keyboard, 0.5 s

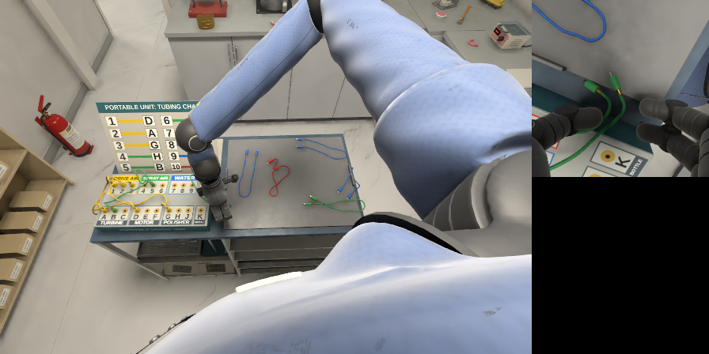R -167 834 386, 0 100 -1, 38 0 -92, 39, tips 0 -32 158, 15 30 160, -15 30 160. Base. Head -25 58. Camera 900, 0 85 52, 100 0 0

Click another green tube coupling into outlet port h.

> d21 f1 w20 e24
